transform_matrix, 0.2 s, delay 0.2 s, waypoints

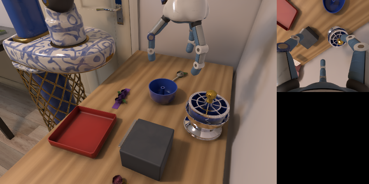R 563 -140 1058, -2 0 -100, 95 32 -1, 108, tips 0 -64 147, 53 30 147, -53 30 147. Base. Camera 643 -525 1256, -35 70 -62, 90 43 -3
matrix: -0.325 0.946 -0.015 0.563 0.946 0.325 0.004 -0.140 0.009 -0.013 -1.000 1.058; gripper: 0.108; thumb: 0.000 -0.064 0.147; index: 0.053 0.030 0.147; middle: -0.053 0.030 0.147
base: 0.000 0.000 0.000

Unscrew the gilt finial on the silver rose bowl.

matrix: 0.001 1.000 -0.005 0.644 1.000 -0.001 0.007 -0.101 0.007 -0.005 -1.000 1.018; gripper: 0.080; thumb: 0.000 -0.053 0.147; index: 0.038 0.022 0.147; middle: -0.038 0.022 0.147
